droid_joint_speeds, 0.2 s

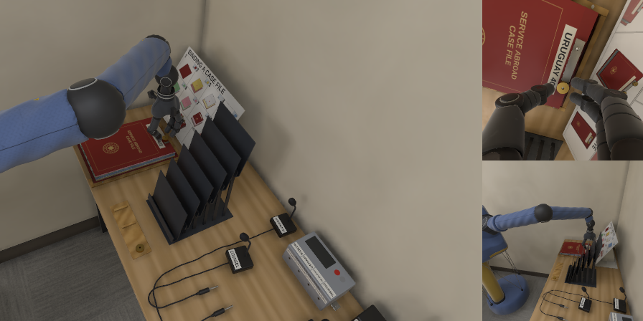R joints -49 116 30 73 -73 22 136, 707 -825 71, 0 1 -100, 74 -67 -1, 28, tips 0 -27 177, 15 24 178, -15 24 178. Torso joints 576. Base. Camera -248 -946 1014, 67 -13 -73, -1 -98 18

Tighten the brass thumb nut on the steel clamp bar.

[0.15, 0.11, -0.34, 0.03, 0.19, 0.17, -1.82, 0.81, 0.000, 0.000, 0.000, 0.000, 0.000, 0.000, 0.000, 0.000, 0.000, 0.000, 0.000, 0.000, 0.00]
